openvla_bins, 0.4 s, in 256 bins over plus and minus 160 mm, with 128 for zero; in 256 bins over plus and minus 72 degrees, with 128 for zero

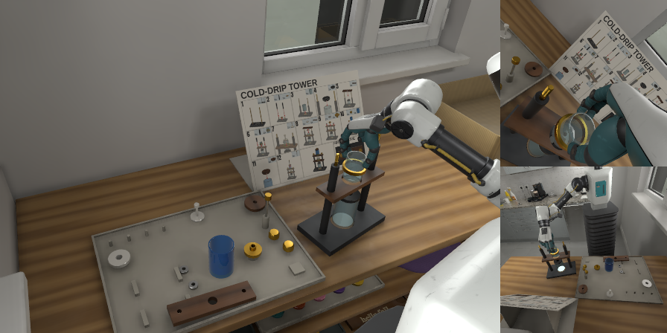R 257 -22 1044, -3 80 60, -62 -49 61, 42, tips 15 19 125, 24 75 125, 6 75 125, -10 43 55, -22 42 51. Base. Camera 825, 4 -80 -60

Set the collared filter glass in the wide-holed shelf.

127 132 131 127 128 129 72 128 128 128 128 128 128 128 128 128 128 128 128 128 128 128 128 128 128
